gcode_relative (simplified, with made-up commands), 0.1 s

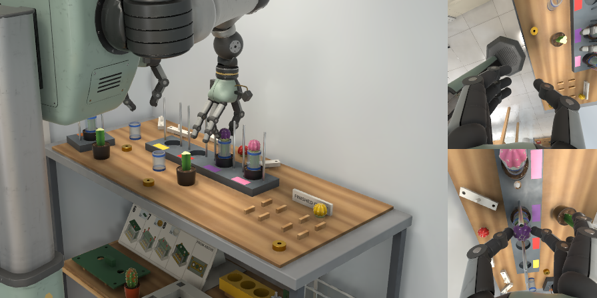R 604 -1 966, -6 0 -100, -98 21 6, 29, tips 0 -25 145, 23 87 141, 0 22 146, -23 86 141. L 338 49 1109, -3 2 -100, 83 -56 -3, 38, tips 0 29 145, 23 -27 146, 0 -27 146, -23 -27 146. Base. Camera -799 -981 1578, 76 53 -36, 57 -82 1

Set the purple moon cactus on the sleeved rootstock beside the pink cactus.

T1 G91 G1 X0.0 Y0.0 Z0.0 A0.0 B0.0 C0.0 S14.0
T2 G91 G1 X0.0 Y0.0 Z0.0 A0.0 B0.0 C0.0 S38.0
